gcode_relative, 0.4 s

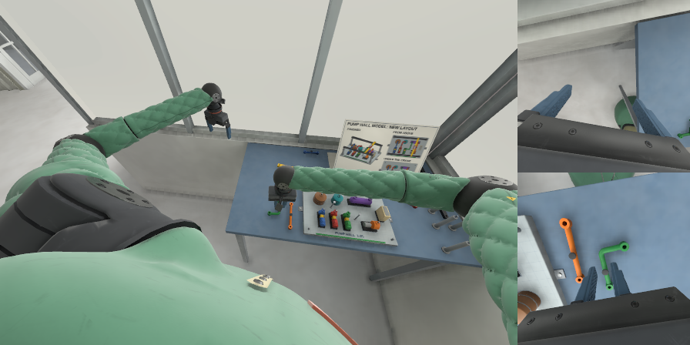R 498 149 47, 0 0 -100, -47 88 0, 25. L 658 590 169, 0 0 -100, 0 -100 0, 110. Base. Camera 128 45 753, 54 31 -78, 50 -86 0

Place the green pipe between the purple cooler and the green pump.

T1 G91 G1 X-1.1 Y-1.6 Z-21.4
